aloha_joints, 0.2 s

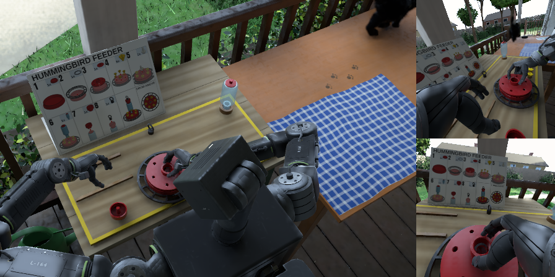R joints 54 50 -89 126 7 -65 125, 461 -82 73, 20 52 -83, 93 -36 0, 37, tips 12 11 104, 20 61 105, 5 61 105, -9 35 47, -18 35 42. L joints 97 58 -113 108 120 -33 -1, 470 128 173, -32 -39 -87, -77 64 0, 50, tips 13 -8 104, 20 -71 105, 5 -70 105, -8 -34 55, -18 -33 50. Torso joints 759. Base. Camera -196 277 1281, 47 -36 -81, -51 -85 8
[1.695, 1.018, -1.979, 1.892, 2.100, -0.572, -0.020, 0.62, 0.013, -0.008, 0.104, 0.020, -0.071, 0.105, 0.005, -0.070, 0.105, -0.008, -0.034, 0.055, -0.018, -0.033, 0.050, 0.943, 0.864, -1.562, 2.195, 0.130, -1.130, 2.187, 0.46, 0.012, 0.011, 0.104, 0.020, 0.061, 0.105, 0.005, 0.061, 0.105, -0.009, 0.035, 0.047, -0.018, 0.035, 0.042, 0.759, 0.000, 0.000, 0.000]

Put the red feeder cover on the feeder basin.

[1.695, 1.018, -1.979, 1.892, 2.100, -0.572, -0.020, 0.62, 0.013, -0.008, 0.104, 0.020, -0.071, 0.105, 0.005, -0.071, 0.105, -0.008, -0.034, 0.055, -0.018, -0.033, 0.050, 0.926, 0.859, -1.565, 2.177, 0.109, -1.117, 2.194, 0.28, 0.014, 0.034, 0.099, 0.019, 0.050, 0.102, 0.004, 0.051, 0.101, -0.009, 0.036, 0.047, -0.018, 0.035, 0.043, 0.759, 0.000, 0.000, 0.000]
